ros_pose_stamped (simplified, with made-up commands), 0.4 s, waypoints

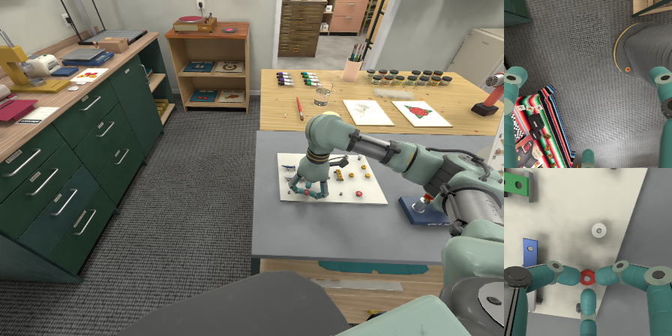R 459 -329 21, 0 0 -100, -78 62 0, 19, tips 0 -18 133, 15 8 133, -15 9 133. L 336 444 397, 0 0 -100, 0 -100 0, 142, tips 0 82 147, 71 -41 147, -71 -41 147. Base. Head -18 45. Camera 102 -25 566, 67 -22 -71, -31 -95 0
right_pose: {position: {x: 0.4591, y: -0.3290, z: 0.0208}, orientation: {x: -0.435, y: 0.901, z: 0.002, w: 0.001}}
right_gripper: {position: 0.0193}
right_thumb: {thumb_x: 0.0000, thumb_y: -0.0176, thumb_z: 0.1330}
right_index: {index_x: 0.0155, index_y: 0.0085, index_z: 0.1328}
right_middle: {middle_x: -0.0151, middle_y: 0.0092, middle_z: 0.1332}
left_pose: {position: {x: 0.3357, y: 0.4436, z: 0.3974}, orientation: {x: 1.000, y: 0.000, z: -0.001, w: 0.001}}
left_gripper: {position: 0.1421}
left_thumb: {thumb_x: 0.0000, thumb_y: 0.0820, thumb_z: 0.1466}
left_index: {index_x: 0.0711, index_y: -0.0410, index_z: 0.1465}
left_middle: {middle_x: -0.0711, middle_y: -0.0411, middle_z: 0.1465}
base: {forward: 0.0000, left: 0.0000, turn_left: 0.000}
head: {pan: -0.316, tilt: 0.786}

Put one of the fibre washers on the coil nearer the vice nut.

right_pose: {position: {x: 0.4592, y: -0.3285, z: 0.0146}, orientation: {x: -0.434, y: 0.901, z: 0.002, w: 0.001}}
right_gripper: {position: 0.0195}
right_thumb: {thumb_x: 0.0000, thumb_y: -0.0178, thumb_z: 0.1330}
right_index: {index_x: 0.0161, index_y: 0.0089, index_z: 0.1328}
right_middle: {middle_x: -0.0151, middle_y: 0.0093, middle_z: 0.1331}
left_pose: {position: {x: 0.3355, y: 0.4436, z: 0.3975}, orientation: {x: 1.000, y: 0.001, z: 0.000, w: 0.000}}
base: {forward: 0.0001, left: 0.0001, turn_left: 0.000}
head: {pan: -0.314, tilt: 0.786}
